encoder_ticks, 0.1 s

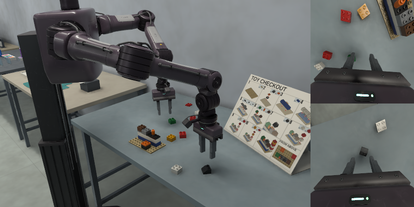R joints 81 38 -105 72 -68 -1 94, 547 -260 93, 0 0 -100, -51 86 0, 44. L joints 92 33 -123 107 -58 -8 -102, 404 141 94, 0 0 -100, -99 -11 0, 44. Torso joints 871. Base. Camera 376 -1151 658, -1 93 -37, 100 -1 -7
2967,2480,851,2864,1278,2040,3120,44,3091,2425,647,3265,1383,1958,885,44,871,0,0,2048

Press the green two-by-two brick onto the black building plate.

2966,2479,850,2862,1278,2040,3119,44,3091,2424,647,3264,1383,1959,884,44,871,0,0,2048
